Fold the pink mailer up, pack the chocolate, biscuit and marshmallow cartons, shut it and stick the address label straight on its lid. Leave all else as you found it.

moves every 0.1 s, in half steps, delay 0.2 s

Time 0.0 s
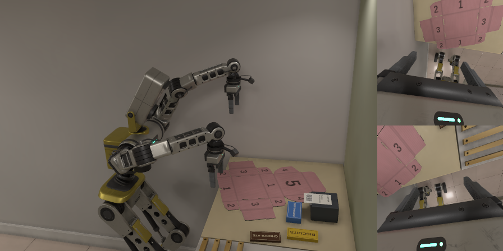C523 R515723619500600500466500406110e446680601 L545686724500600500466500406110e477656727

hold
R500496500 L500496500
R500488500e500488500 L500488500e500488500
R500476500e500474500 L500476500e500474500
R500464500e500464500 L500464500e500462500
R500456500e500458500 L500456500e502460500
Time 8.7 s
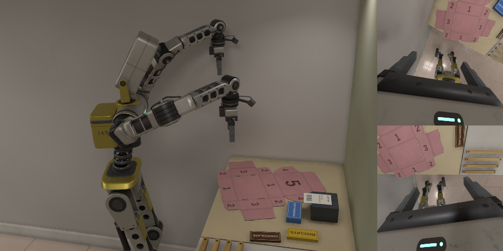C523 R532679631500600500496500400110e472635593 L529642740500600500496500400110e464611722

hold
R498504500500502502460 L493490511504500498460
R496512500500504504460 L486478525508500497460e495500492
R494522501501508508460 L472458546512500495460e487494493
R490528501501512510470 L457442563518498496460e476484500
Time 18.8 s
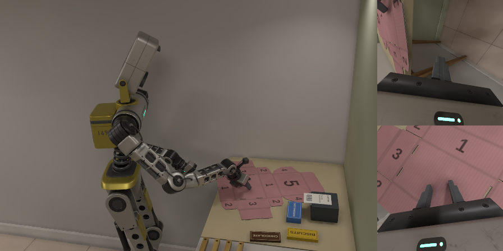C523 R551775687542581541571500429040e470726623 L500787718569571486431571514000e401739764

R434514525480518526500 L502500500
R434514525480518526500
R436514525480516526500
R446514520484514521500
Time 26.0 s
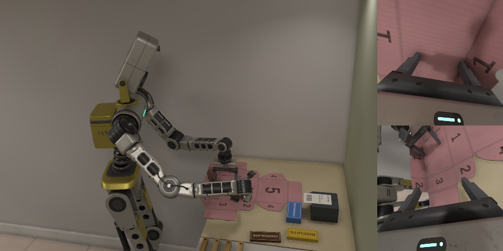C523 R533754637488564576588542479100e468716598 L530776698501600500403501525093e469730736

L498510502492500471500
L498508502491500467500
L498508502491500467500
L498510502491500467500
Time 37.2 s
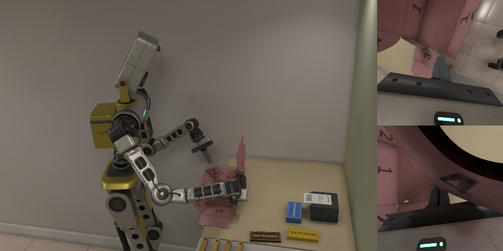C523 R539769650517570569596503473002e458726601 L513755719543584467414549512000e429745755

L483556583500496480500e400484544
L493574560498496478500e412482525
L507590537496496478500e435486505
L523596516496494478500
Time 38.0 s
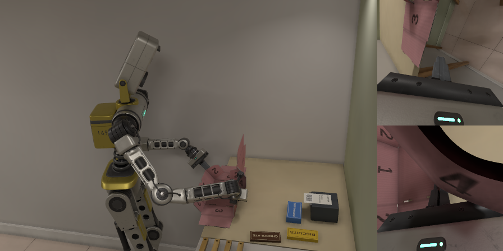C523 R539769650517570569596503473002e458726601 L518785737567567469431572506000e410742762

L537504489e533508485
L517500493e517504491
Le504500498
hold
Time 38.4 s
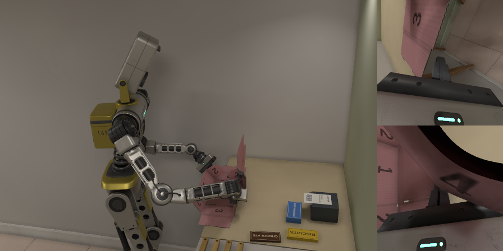C523 R539769650517570569596503473002e458726601 L527787734568566469432573506000e418744758

L502500500
L502498500498500500500
L502486500496500502500
L500470500492500503500
L500446494482500504500e503498508
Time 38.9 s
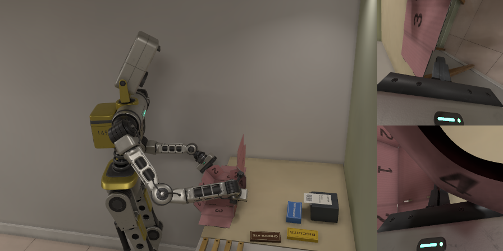C523 R539769650517570569596503473002e458726601 L527787734568566468432573505000e418744759

L499432488473500508514e505498508
L492430477467500509500e503500508
L485436469463500511528e498500504
L475456466467502511500e488500497
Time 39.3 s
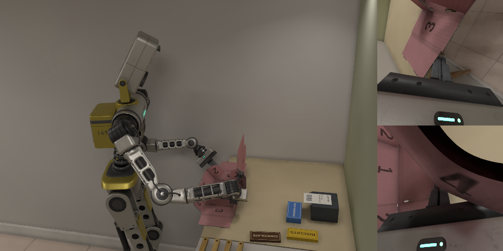C523 R539769650518570570596503472002e458726601 L526775732565563459429570494014e418743761

L473474468477502508528
L469486465485502507500
L467486461493504507527
L467484457505508508500
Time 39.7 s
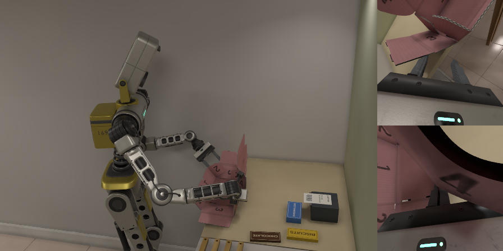C523 R539769650518570570596503472002e458726601 L521766725561558445424562481070e415743760

L469484457519510510506
L481484458533510511500
L497484466543510512500e554508476
L508486473547510510500e571508472
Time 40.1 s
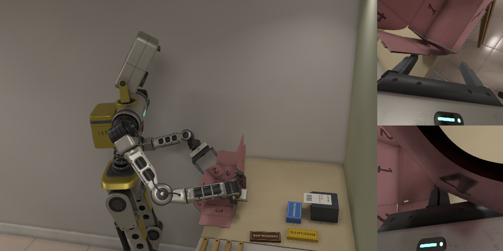C523 R539769650517570569596503473002e458726601 L514763716554566447419558490103e417744757

L516488475548508508500
L530492476546504506500
L544494476540504505503
L552498472528504504500
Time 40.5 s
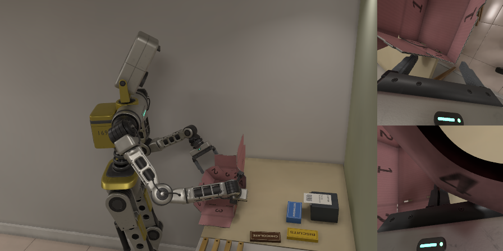C523 R539769650517570569596503473002e458726601 L516760711546584471415552513103e433745751

L551502468518504505500
L534508455513506515500
L515514445510510525500
L502522456511520533500
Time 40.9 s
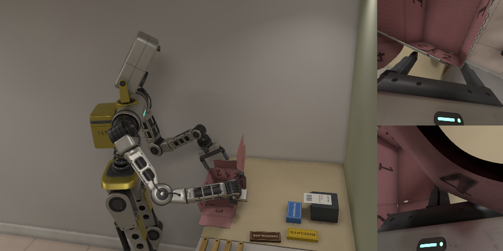C523 R539769649517570569596503473002e458726601 L525758706544589487414546523106e446742746

L496528478513532535500e550474474
L494526498512542529500
L491520509510550521497
L491516517509554513500
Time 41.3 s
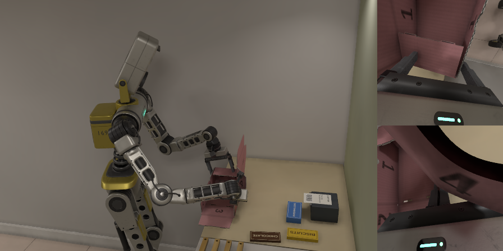C523 R539769649518570569596503472002e458726601 L527762699520598493412521542106e460736738

L492514519509556509500
L493516517510556505491
L495518514510554503481
L499518512508554501500
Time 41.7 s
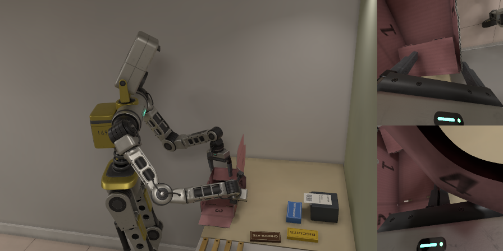C523 R539769650517570569596503473002e458726601 L525764702511599495434511574103e464734745

L503518508508556499489
L503518506508556499500e508494519
L504516502508554499489
L506516499506554497500
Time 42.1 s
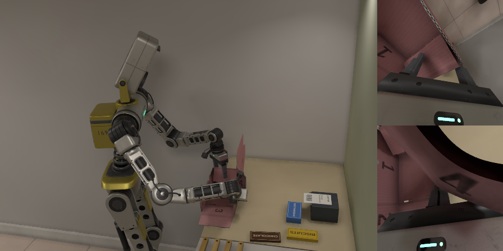C523 R539769650517570569596503473002e458726601 L526766704511599498468505595076e467732750

L508516499506554497486
L510520499510554497500
L510522501514550497492
L507524507514532495500
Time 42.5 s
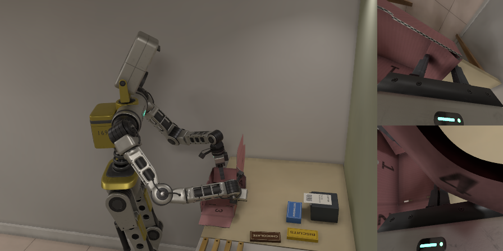C523 R539769650517570569596503473002e458726601 L527769703513599499508500600051e470730753

L505522508514512495460
L503516508510502499460
L500516498504502500492
L500516502506500499494
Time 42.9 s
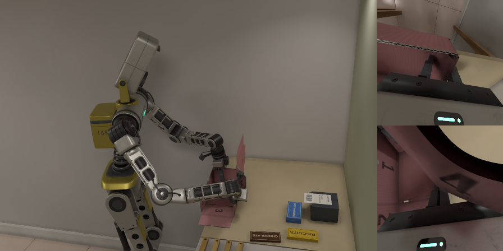C523 R539769649517570569596503473002e458726601 L529772705517598506526490596013e471728755

L500516504508500499494
L500518506510500499494
L501518506514500497495
L500518506516500497495
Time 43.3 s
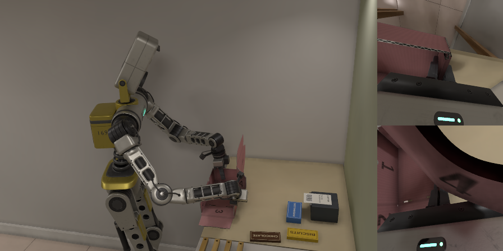C523 R539769649517570569596503473002e458726601 L529772705515599501527495596010e470729756

L500518506516500497495
L500518506514500497500
L500518506512500497500
L499518508508498499500
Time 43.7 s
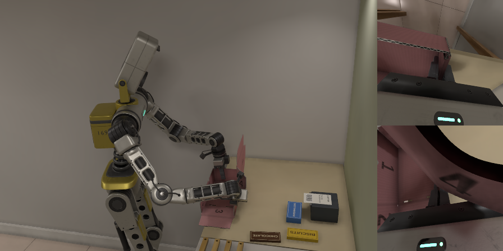C523 R539769649517570569596503473002e458726601 L529772705515599499527497596009e470729756

L499518508502498500500
L501518506500500502500
L502518504498498502500
L500518504498498502500
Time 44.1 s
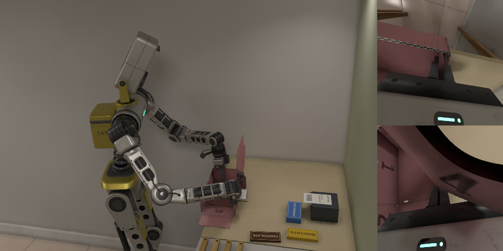C523 R539769650517570569596503473002e458726601 L529772706514599497528499596008e470729757

hold
hold
L501518510500498502510
L503518516500498502509
L507508517
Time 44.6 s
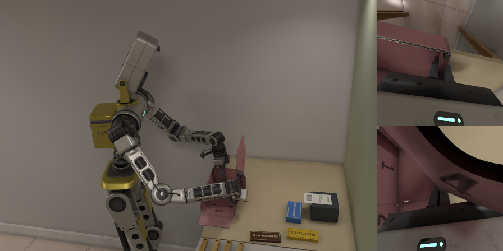C523 R539769650517570569596503473002e458726601 L529772706514599496528500596014e470729758

L504504518
L505506514
L503508512
L503514510
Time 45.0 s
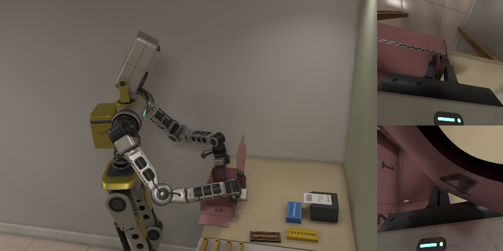C523 R539769651517570569596504473002e458726601 L530774708513599496528500596018e469729759

L501520510
L501520512e490508499
L501516510500498502512
L500508502
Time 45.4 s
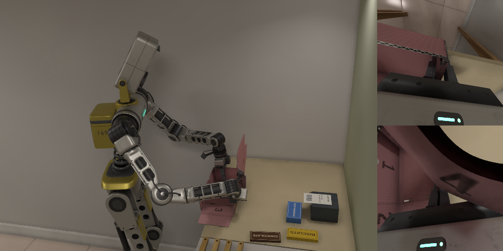C523 R539769651517570569596504472002e458726601 L530775709514599496528500596018e469729759

L497498494
L494472481
L496440480
L499418488e531470511
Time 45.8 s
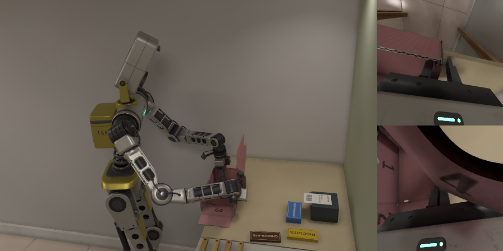C523 R539769650517570569596503473002e458726601 L529775708513599496527500596030e469729758

L502414496e544454528
L502430500500500500500e542454528
L500452500e528466520
L500476498e515480509
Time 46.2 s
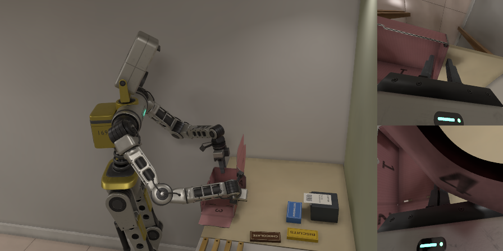C523 R539769650517570569596503473002e458726601 L529758706514599496527500596030e477722762

hold
hold
L500502500500500500470
hold
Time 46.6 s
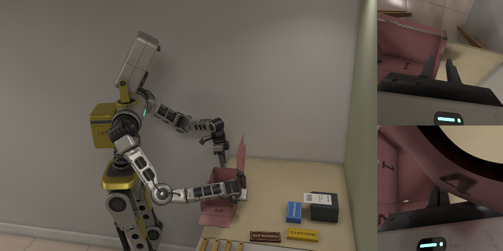C523 R539769650517570569596503473002e458726601 L529754706513599496527500596030e479719763

hold
hold
hold
L502508498
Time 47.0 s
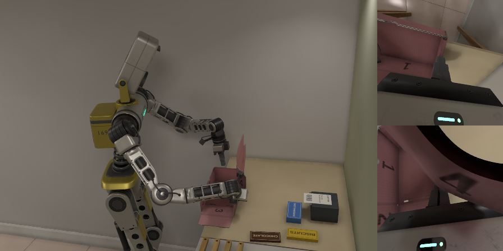C523 R539769650517570569596503473002e458726601 L529754706513599496527500596000e478719763

L502516498
L500526500
L500532500
L500528500
L500528500
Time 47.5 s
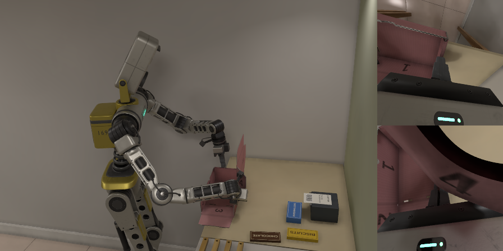C523 R539769650517570569596503473002e458726601 L529758706513599496527500596000e478720763

L500530502
hold
hold
L500526502500498502500
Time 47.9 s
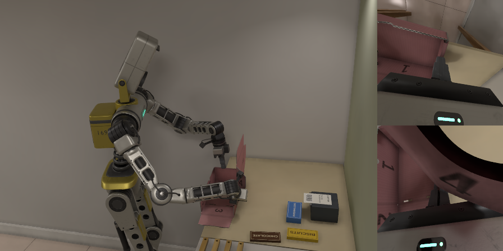C523 R539769650518570569596503472002e458726601 L529758706514599495527500596000e477720763

L500518506496490504500
L499506510492480505500
L499490516485466509500
L500474520479454510500
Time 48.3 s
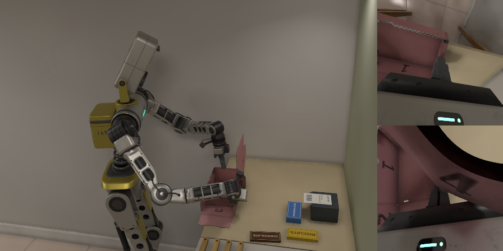C523 R539769650518570569596503473002e458726601 L529758706513599494523503597000e477721764

L504468518475448510500
L509476517475448510500
L511484515477448510500
L513486515477448510500e480518502
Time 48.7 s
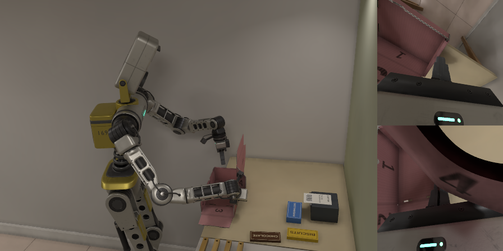C523 R539769650517570569596503473002e458726601 L529753710510598482488520597000e473723767

L513488515475448510500e478520500
L515490515475450510500e478518500
L519492516475450510500
L519494514477450510500
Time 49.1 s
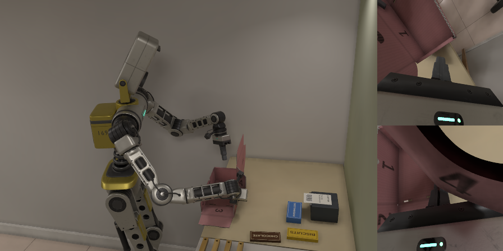C523 R539769650517570569596503473002e458726601 L532750714513594468451534580000e469727768

L521498514477448510500
L525498512475448510500
L529500512475450510500
L535500513475452510500
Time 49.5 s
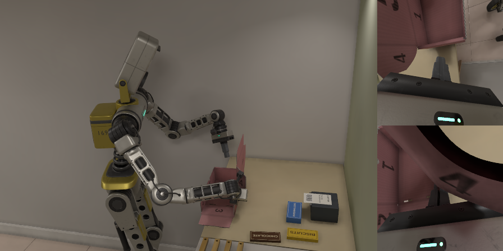C523 R539769650517570569596503473002e458726601 L536748717520588457423541549000e464730767

L549500510471456508500
L566500505469462505500e509502469
L584498501470474502500e529490466
L591496493472486498500
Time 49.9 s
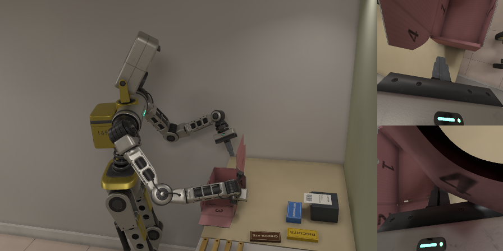C523 R539769650517570569596503473002e458726601 L545748719531580448410541510000e464732762

L576496478478492494500
L551496462484494495500
L516498451492498497500
L484498449
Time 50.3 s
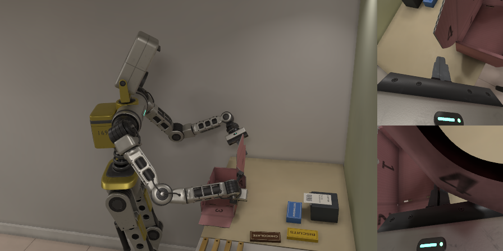C523 R539769650517570569596503473002e458726601 L562747716538568438410543492000e472728756

L457496464500500498500
L438496477
L432498472
L437496465
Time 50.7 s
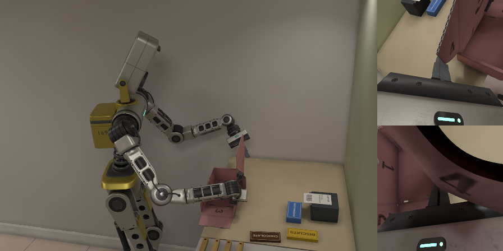C523 R539768649518569570596503473002e458726600 L557746710540567437411544490000e466732755

L452494454e470520479
L469492441504502500500e487510469
L491492435510502499500e509498465
L511492437514502497500
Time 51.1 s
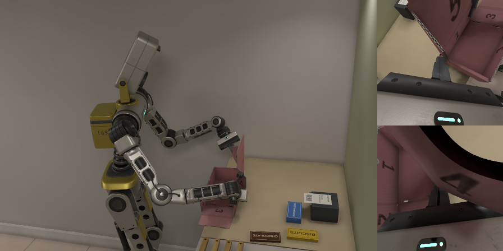C523 R539768650518569570596503473002e458726601 L546746702539567437411544491000e459737751

L529496446516502497500
L538496455514502497500
L535498469512502497500
L524500478508502497500
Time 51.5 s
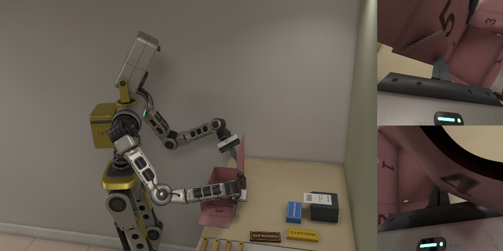C523 R539769649518570569596503472002e458726601 L549744691540573444411546496000e466733745

L497496488
L466492495500504500540
L435490505500506506540
L414494519501508514540
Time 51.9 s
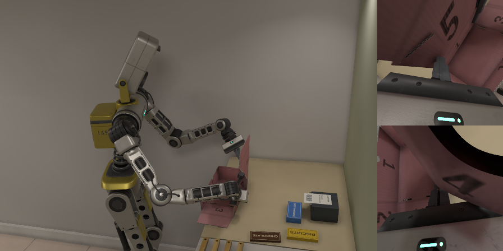C523 R539769649519569569595504470002e458726601 L551744688541575448412547499000e467732744

L405508530504516526540e470518522
L407524536505522537540
L417532537505524541526
L425540538505522539500e495500534
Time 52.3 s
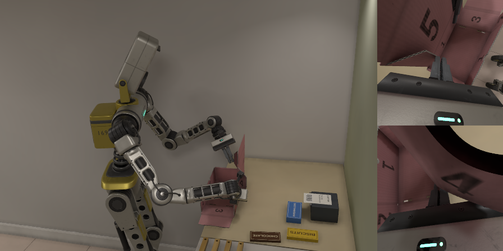C523 R539769650518570569596503473002e458726601 L533744692526581447406535507034e461736748

L437548531505522537500e500494546
L450554524503520532500e504490548
L465556505502512522500e498496528
L477558486501506512500
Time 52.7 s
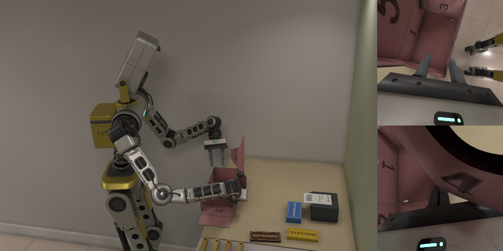C523 R539769650517570569596503473002e458726601 L518753699495585448403508523045e461735757

L486556475
L490550473
L494538477
L495526484500500500460
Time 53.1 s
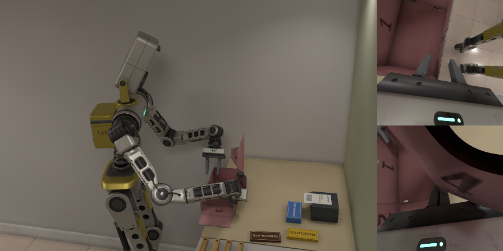C523 R539769650518570569596503473002e458726601 L513765696486585449404500527045e458736756

L499514492500500500460
L500506498500500500464
hold
hold
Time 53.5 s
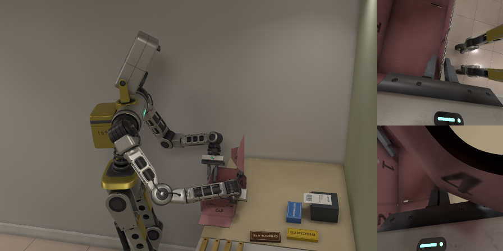C523 R539769650517570569596503473002e458726601 L512769693486584448404500527003e458737755

hold
R500500500500500500500
hold
L500500500
hold
